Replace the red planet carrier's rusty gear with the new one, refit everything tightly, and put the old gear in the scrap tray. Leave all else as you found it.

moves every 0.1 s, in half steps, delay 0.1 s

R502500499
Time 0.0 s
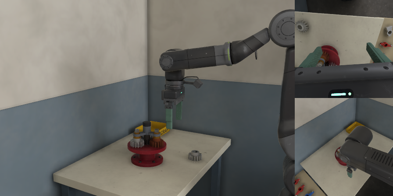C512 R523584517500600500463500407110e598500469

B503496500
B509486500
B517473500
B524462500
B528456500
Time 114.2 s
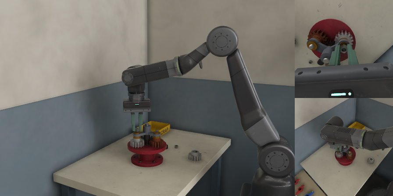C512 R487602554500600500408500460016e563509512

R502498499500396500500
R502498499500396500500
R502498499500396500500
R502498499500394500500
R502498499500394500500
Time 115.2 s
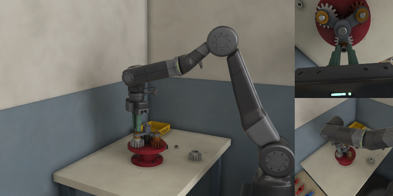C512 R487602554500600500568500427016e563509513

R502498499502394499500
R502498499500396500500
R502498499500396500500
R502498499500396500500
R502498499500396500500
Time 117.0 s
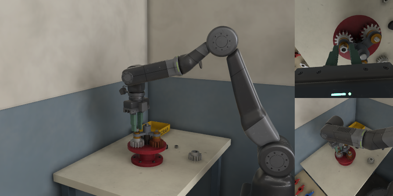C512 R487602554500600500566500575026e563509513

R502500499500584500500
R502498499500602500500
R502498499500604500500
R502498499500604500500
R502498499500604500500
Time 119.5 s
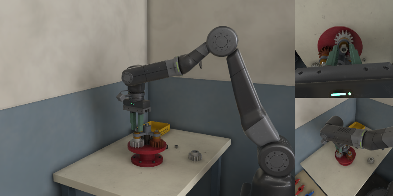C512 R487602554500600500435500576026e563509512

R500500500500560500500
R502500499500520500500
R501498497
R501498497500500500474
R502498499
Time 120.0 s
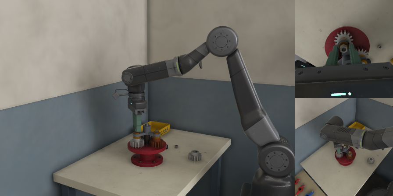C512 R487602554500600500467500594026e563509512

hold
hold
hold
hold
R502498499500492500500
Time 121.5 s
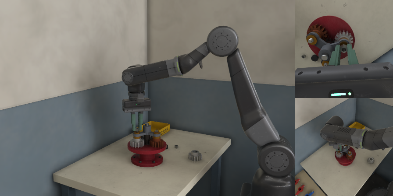C512 R487602554500600500412500452016e563509512

R502496499500396500500
R502496499500398500500
R502496499500398500500
R502496499500396500500
R502496499500396500500
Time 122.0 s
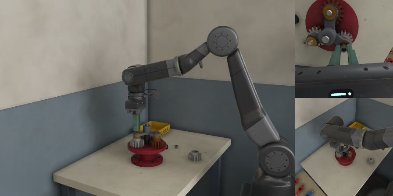C512 R487602554499600500502500400016e563509512

R502494499500396500500
R502494499502396499500
R502494499502396499500
R502494499500396500500
R502494499500396500500
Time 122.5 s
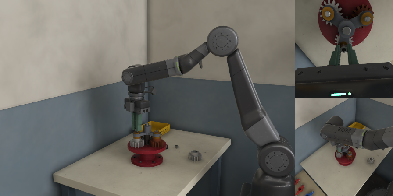C512 R487602554500600500579500439016e563509512

R502494499500396500500
R502494499500396500500
R502494499500396500500
R502492499500404500500
R502496499500442500500
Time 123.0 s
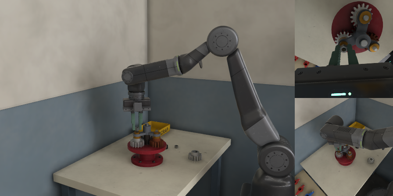C512 R487601554500600500595500532016e564509512

R502500499500480500500
hold
hold
R502488499500506500500
R501476497500514500500
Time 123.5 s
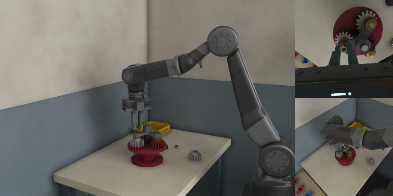C512 R487599554500600500593500537016e564509512

R491468486500538500500
R479464471500564500500
R464472450500578500500
R451486436500584500500
R449502436500588500500
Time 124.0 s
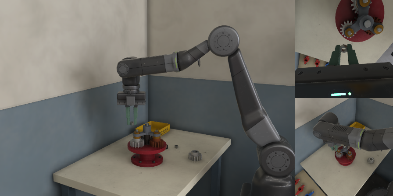C512 R479593544500600500598500480016e561510508

R458516444500592500500
R467532454500592500500
R472546463501592502500
R479562471501592502500
R485576478500592500500
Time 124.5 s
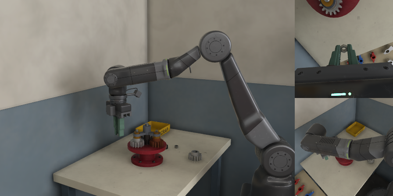C512 R470604532500600501547500412016e553514505

R490588486498590501500
R496594493499586503500
R501594497501584502500
R502586499500578500500
R502566499500558500500
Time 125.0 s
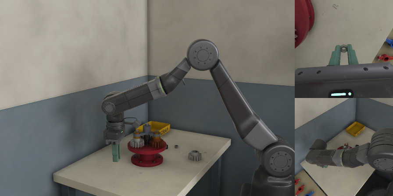C512 R468629529500600500468500405016e542521505

R502544499501538502500
R502528499501518502500
R503520501500504500512
hold
R502500499500500500500
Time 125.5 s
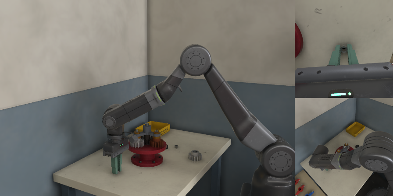C512 R468638530500600500452500412016e539524505

hold
hold
hold
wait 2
R503486501
R503470501
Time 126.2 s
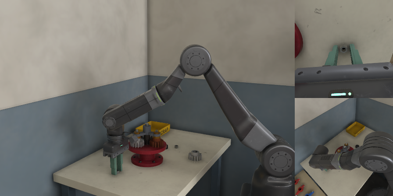C512 R468637529500600500452500412028e539524505

R502446499500496500500
R502424499500492500500
R503410501500490500500
R503402503500488500500
R509400508500488500500
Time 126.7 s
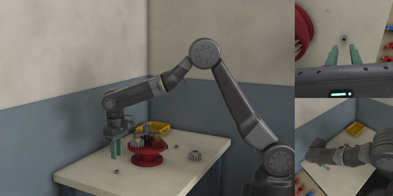C512 R468616530500600500459500409028e548517504

R515402516500488500500
R526412532500486500500
R539426546500484500508
R552450561500484500500
R560476572500484500500
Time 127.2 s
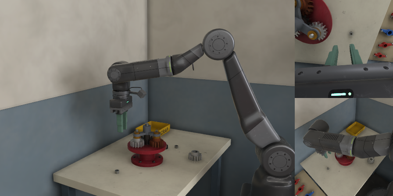C512 R478594542499600500473500404028e560510507

R557498570499486498500
R550510562499490498500
R533520538500492500500
R517520516502494499500
R506512505
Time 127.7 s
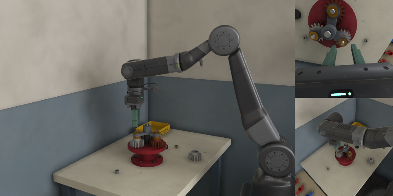C512 R487597554500600500481500402036e564509512

hold
hold
hold
R502514499
R502528499
R502532499
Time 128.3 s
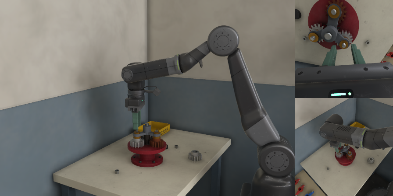C512 R487601554500600500481500402036e563509512

R504526499
R502514499
hold
R502498499
R502498499501500502464
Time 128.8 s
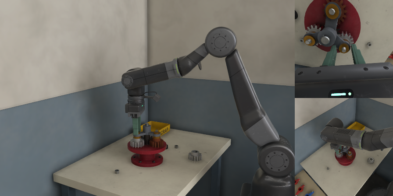C512 R487605554500600500481500402036e562510513

hold
hold
hold
hold
hold
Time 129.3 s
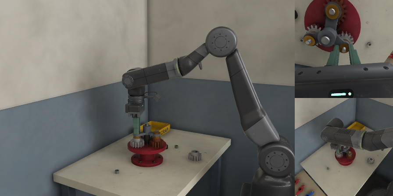C512 R487605554500600500481500402022e562510513

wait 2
R502486499
R501470497
R494454495500502500500
R481448491500506500500
R452458481500510500500
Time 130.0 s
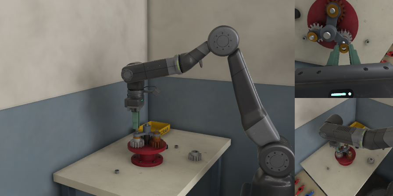C512 R485596553500600501479500402022e564509512

R424478471500514500500
R412510466500516500500
R419538468498516501500
R438566475498516501500
R459586481501516502500
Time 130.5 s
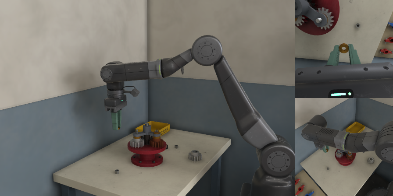C512 R464602545501600500465500406022e547519511

R478596490501514502500
R491600497501512502500
R497598499501512502500
R499590498500510500500
R502570499500508500500
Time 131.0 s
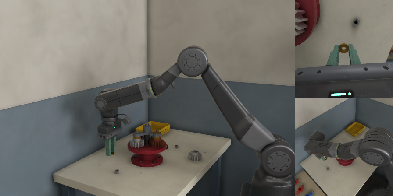C512 R460629544500600500454500411022e536527512

R502548499500506500500
R502528499
R502520499501500502514
R503510501
hold
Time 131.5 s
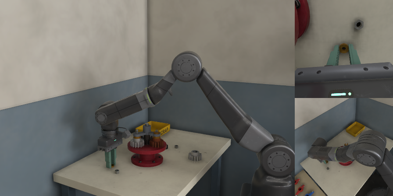C512 R461638544500600500452500412022e534530513

hold
hold
hold
hold
hold
hold
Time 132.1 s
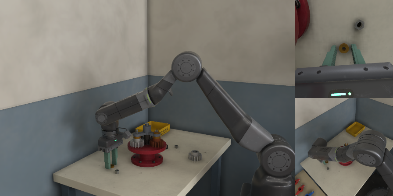C512 R461638544500600501452500412036e534530513

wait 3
R502484499
R502468499
R502440499
R502418499
R504402501
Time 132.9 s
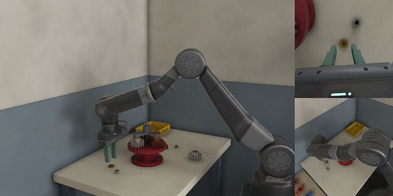C512 R461623544499600501452500412036e538526512

R508396500
R518394503
R531400505
R552414511
R574432515
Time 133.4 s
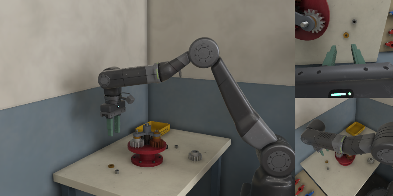C512 R470597546499600501452500412036e551516510

R592460520
R603484521
R605496522
R605500520
R598506520499500498500
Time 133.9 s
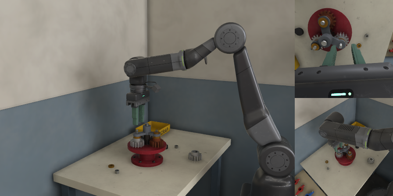C512 R495593551499600500452500412036e573505509

R587512517
R556518512
R526520504
R509514501
hold
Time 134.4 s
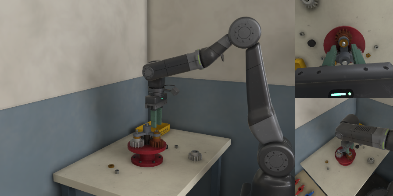C512 R508598554500600500452500412036e580502509

hold
R501498497
R501502497
R502514499
R500528500
R502532499
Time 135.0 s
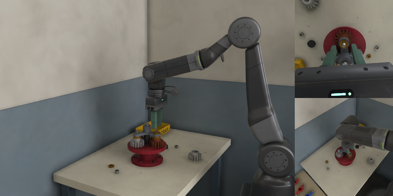C512 R508600554500600500452500412036e579503509

R502526499
R502514499
hold
hold
R502498499500500500464
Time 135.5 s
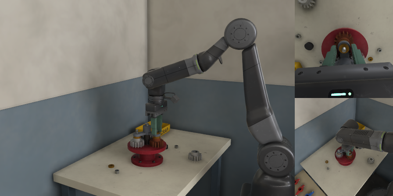C512 R508605554500600500452500412036e577503510

hold
hold
hold
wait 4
R501486497
R502470499
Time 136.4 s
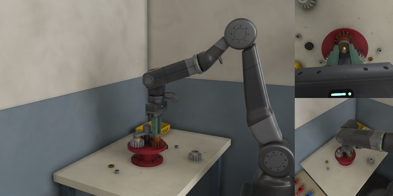C512 R508604554500600500452500412024e578503510

R508456506
R517448516
R540458536
R561474556
R573490567
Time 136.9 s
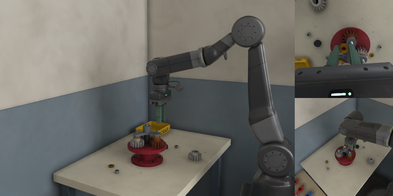C512 R518593564500600500452500412024e585501510

R576500569
R573520566
R564542560
R550568545
R534588529
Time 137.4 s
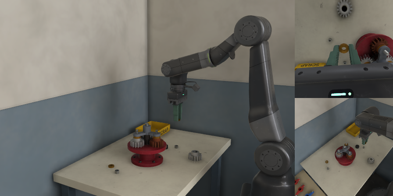C512 R534602579500600500452500412024e587502515

R520598517
R511600507
R504596501
R502590499
R499570498
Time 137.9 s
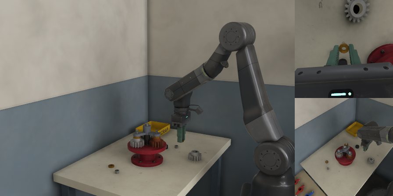C512 R537631581500600500452500412024e576507526

R499546498
R501530497
R502520499501500502512
R502510499
hold
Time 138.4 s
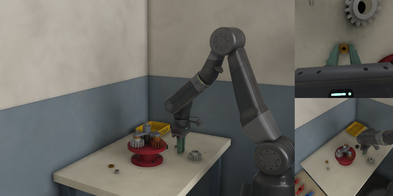C512 R537638582499600500452500412024e572510530

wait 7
R499498498
hold
hold
hold
R501484497
R501464497500502500500
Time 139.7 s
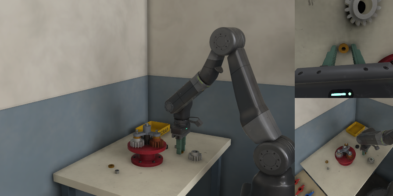C512 R537637581500600500452500412036e572510529

R501436497500506500500
R499412498500510500500
R497398499500512500500
R495392497500514500500
R483392493500516500500
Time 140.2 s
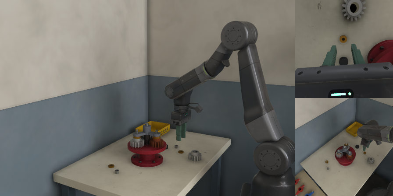C512 R536613581499600500444500417036e584503519

R465398490500516500500
R441420485499518498500
R418442479499520498500
R403470476500518500500
R396492474499514503500
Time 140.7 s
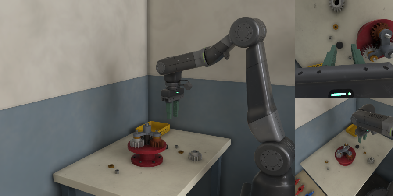C512 R521593577500600501431501427036e581503516

R398506475498514501500
R411512477500512500500
R442518482501510502500
R472522492501508502500
R493514498
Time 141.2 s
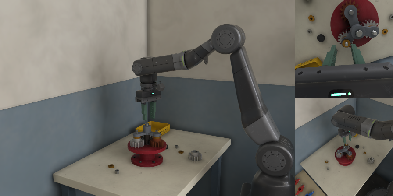C512 R498597571500600500423500436036e568508518

R499504498
hold
R502498499
hold
hold
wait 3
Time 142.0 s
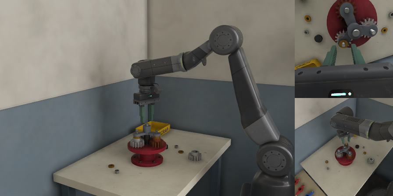C512 R498598571500600500423500436036e567509518

R503514501
R504530501
R502532499
R501526497
R501514497
R502504499
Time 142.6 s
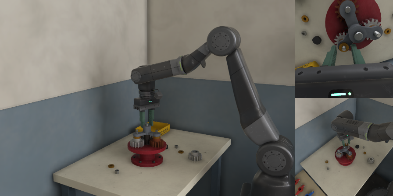C512 R498605572500600500423500436036e565510520

hold
R502498499500500500464
hold
hold
hold
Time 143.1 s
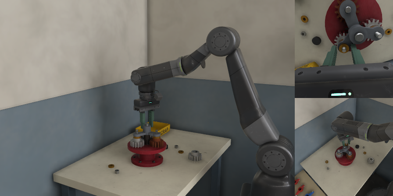C512 R498605572500600500423500436023e565510520

hold
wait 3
R502484499
R503468501
R505452511500496500500
R511446528500490500500
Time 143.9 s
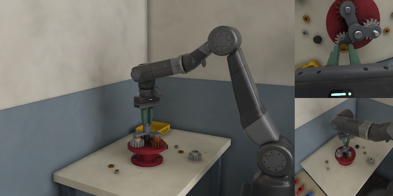C512 R498599573500600500424500435022e567509519

R521458561500488500500
R528480590500486500500
R531502601500484500500
R532522597500482500500
R527552580500480500500
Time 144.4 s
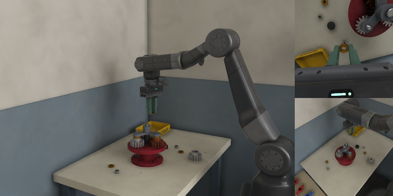C512 R506597598500600499436499424022e566513530

R518580559502480499500
R511596536503484501500
R508604519503486501500
R504606505502486499500
R502600499500486500500
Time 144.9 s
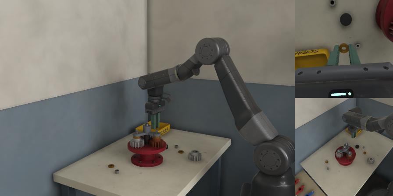C512 R508622606500600500447500415022e559521541

R501578497500490500500
R501554497501494502500
R501536497
R501522497500500500514
R501510497
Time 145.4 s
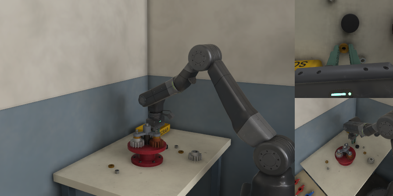C512 R508638606500600500452499412022e554526545

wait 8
R499498498
hold
hold
hold
R501484497
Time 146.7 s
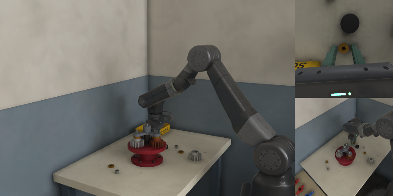C512 R508638606500600500452499413036e554526545

R501466497
R501438497
R499414498
R501400497
R501394496
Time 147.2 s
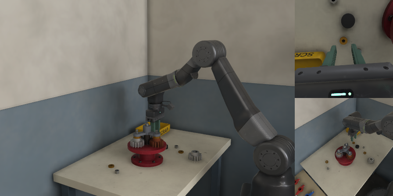C512 R508620606500600500452500413036e560520540

R499392490
R498396480
R492406461
R487418439500500500511
R483444417
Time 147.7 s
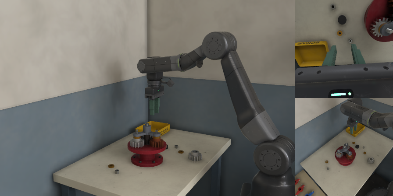C512 R505591595499600500452500413037e567512530

R481470403
R478490396
R478498396
R480498400
R481498410
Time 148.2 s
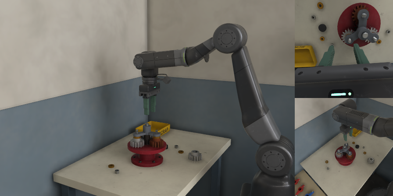C512 R499589567500600500451500413047e572506516

R488498435
R494500460
R497500482
hold
R502498499
